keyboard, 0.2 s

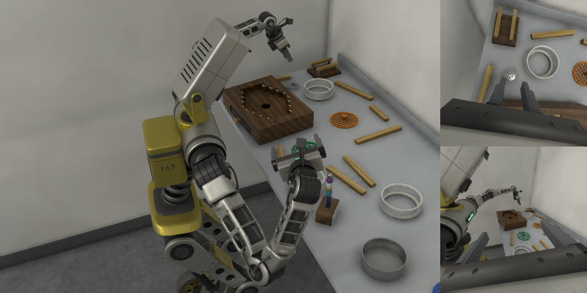R 136 831 1066, -1 12 99, 96 -26 4, 110. L 211 1012 1927, 42 90 13, 30 0 -96, 32. Base. Camera 1174, -5 61 79, 100 8 0

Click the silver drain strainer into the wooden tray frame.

L> d1 f11 w1
